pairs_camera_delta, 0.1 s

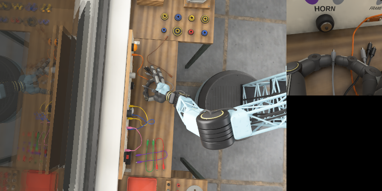R 18 -54 1468, -69 -31 65, 37 -93 -4, 4, tips 0 -17 158, 30 122 159, 0 11 160, -30 125 156. Base. Camera 1467, 1 -9 -100

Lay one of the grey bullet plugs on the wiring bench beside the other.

position x=+0 y=-1 z=+1 rotation rx=-0.2 ry=-0.1 rz=+0.0 grip=-4 thumb thumb_x=+0 thumb_y=+18 thumb_z=-11 index index_x=+0 index_y=-8 index_z=+6 middle middle_x=+0 middle_y=-29 middle_z=-22 ring ring_x=+0 ring_y=-6 ring_z=+5 | base forward=+0 left=+0 turn_left=+0.0
